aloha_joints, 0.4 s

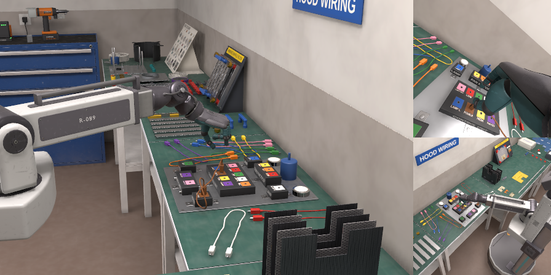R joints -33 91 34 -26 -50 44, 627 312 124, 17 10 -98, 98 -1 18, 12, tips 15 26 122, 15 69 123, 6 36 87, -9 32 79, -18 32 71. Torso joints 593. Base. Camera 361 -1213 678, 14 94 -33, 99 -15 0
[-0.568, 1.583, 0.034, -0.448, -0.864, 0.767, 0.13, 0.015, 0.026, 0.122, 0.015, 0.069, 0.123, 0.006, 0.036, 0.087, -0.009, 0.032, 0.079, -0.018, 0.032, 0.071, 0.593, 0.000, 0.000, 0.000]

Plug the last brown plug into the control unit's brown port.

[-0.478, 1.543, 0.016, -0.055, -0.637, 0.315, 0.13, 0.015, 0.025, 0.122, 0.015, 0.069, 0.123, 0.006, 0.036, 0.087, -0.009, 0.031, 0.077, -0.018, 0.032, 0.071, 0.593, 0.000, 0.000, 0.000]
